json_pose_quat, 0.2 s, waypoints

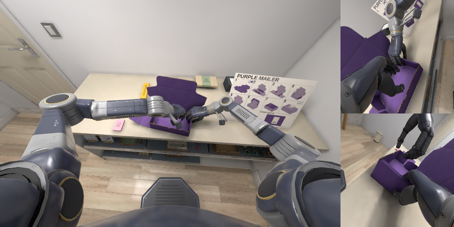R 495 -138 28, 1 26 -97, 6 96 26, 4, tips 17 44 120, 20 64 126, 4 62 125, -12 61 120, -28 60 109. L 442 -41 118, 1 -1 -100, -66 75 -1, 39, tips 15 -20 124, 21 -74 125, 4 -74 125, -12 -75 122, -28 -77 109. Base. Head 0 54. Camera 107 -1 653, 59 0 -81, 0 -100 0
{"right": {"position": [0.495, -0.138, 0.028], "rotation": [0.001, 0.032, 0.991, 0.131], "gripper": 0.004, "thumb": [0.017, 0.044, 0.120], "index": [0.020, 0.064, 0.126], "middle": [0.004, 0.062, 0.125], "ring": [-0.012, 0.061, 0.120], "little": [-0.028, 0.060, 0.109]}, "left": {"position": [0.442, -0.041, 0.118], "rotation": [0.003, -0.354, 0.935, -0.004], "gripper": 0.039, "thumb": [0.015, -0.020, 0.124], "index": [0.021, -0.074, 0.125], "middle": [0.004, -0.074, 0.125], "ring": [-0.012, -0.075, 0.122], "little": [-0.028, -0.077, 0.109]}, "base": [0.000, 0.000, 0.000], "head": [0.000, 0.941]}

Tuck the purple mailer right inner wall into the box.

{"right": {"position": [0.495, -0.138, 0.027], "rotation": [0.002, 0.032, 0.991, 0.132], "gripper": 0.000, "thumb": [0.019, 0.061, 0.112], "index": [0.021, 0.046, 0.120], "middle": [0.005, 0.056, 0.122], "ring": [-0.012, 0.061, 0.121]}, "left": {"position": [0.423, -0.059, 0.120], "rotation": [0.003, -0.415, 0.910, -0.001], "gripper": 0.040, "ring": [-0.012, -0.076, 0.122], "little": [-0.027, -0.077, 0.109]}, "head": [0.001, 0.939]}
